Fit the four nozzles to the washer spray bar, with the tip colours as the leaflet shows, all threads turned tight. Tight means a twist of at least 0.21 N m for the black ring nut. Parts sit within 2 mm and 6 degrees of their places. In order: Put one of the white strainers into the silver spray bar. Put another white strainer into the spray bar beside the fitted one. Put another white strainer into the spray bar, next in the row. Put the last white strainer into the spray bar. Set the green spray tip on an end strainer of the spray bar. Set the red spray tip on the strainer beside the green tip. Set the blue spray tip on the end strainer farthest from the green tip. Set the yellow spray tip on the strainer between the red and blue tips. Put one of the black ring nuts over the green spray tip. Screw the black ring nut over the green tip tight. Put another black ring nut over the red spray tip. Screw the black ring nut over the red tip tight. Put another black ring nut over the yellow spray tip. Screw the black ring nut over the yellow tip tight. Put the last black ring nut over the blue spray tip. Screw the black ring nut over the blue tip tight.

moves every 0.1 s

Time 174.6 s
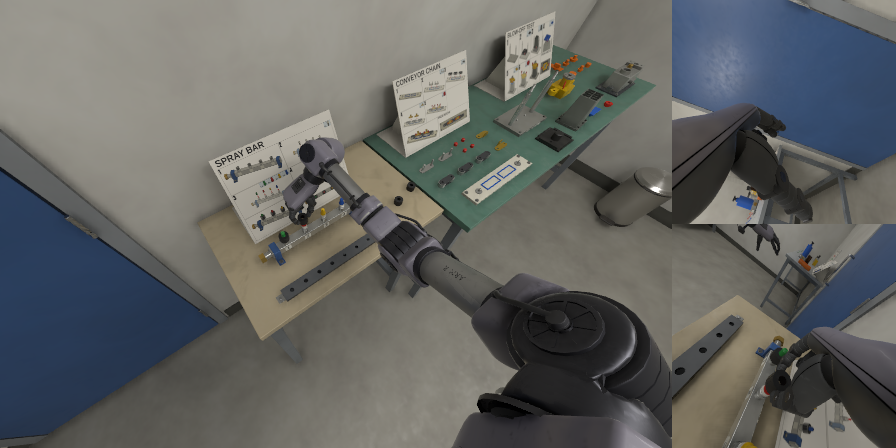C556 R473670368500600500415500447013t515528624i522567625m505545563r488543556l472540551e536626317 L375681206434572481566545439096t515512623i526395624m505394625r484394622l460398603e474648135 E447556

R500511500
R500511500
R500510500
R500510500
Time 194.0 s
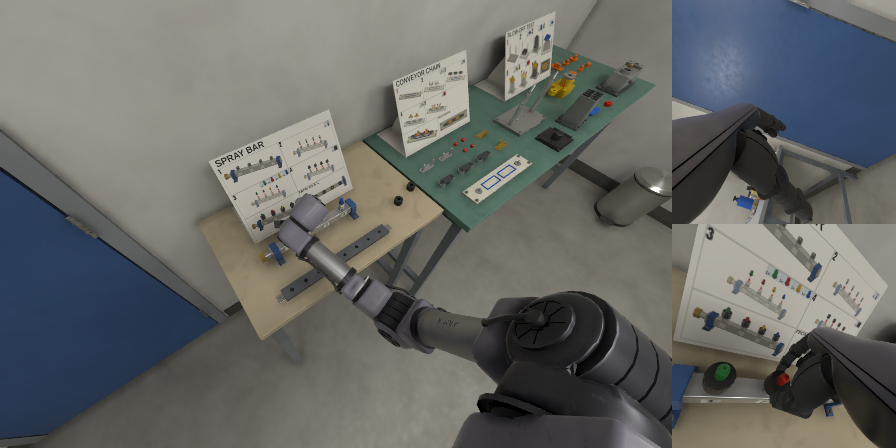C556 R475678368499600500492500600014t515527624i522566625m505545563r488542556l472540551e534647286 L375681206434572481566545439096t515512623i526395624m505394625r484394622l460398603e474648136 E447556

R500501499500555498500
R500500498500555498500i499492498
R499500498500554498500t503512497i499489497
R499500498500554498500t503515496i499486496
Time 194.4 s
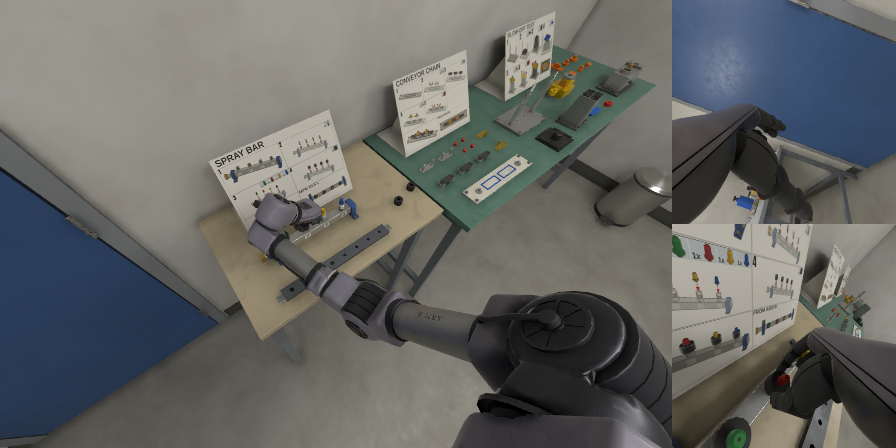C556 R474679368499600500566501575014t514526624i522566625m505545563r488543556l472540551e516638288 L375681206434572481566545439096t515512623i526395624m505394625r484394622l460398603e474648136 E447556

R499500499500551499500t503515496
R499500499499542499500i499485495
R500499499499530499500i499486496
R500499499499514499500
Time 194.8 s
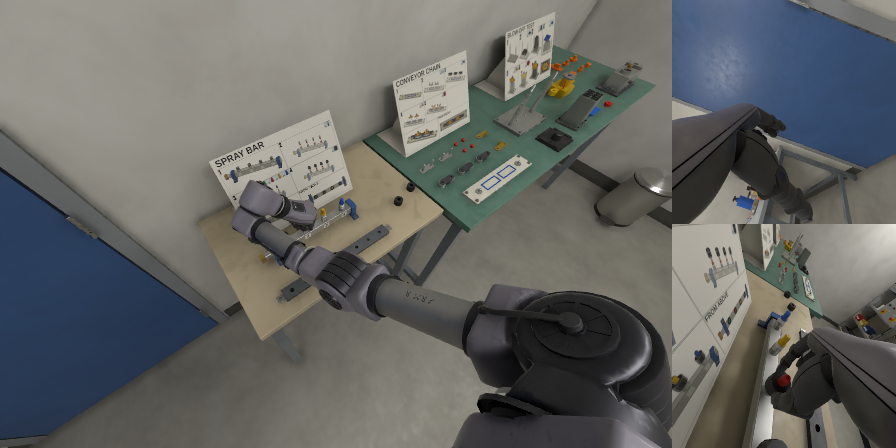C556 R473684367499600501595500530013t513527624i522565625m505545563r488543556l472540551e503629297 L373687206433572482565545439096t515512623i526395624m505394625r484394622l460398603e472654135 E447556

hold
Rt505514497i499487496
Rt505513497
R501500500499493499500t502507499i499494499
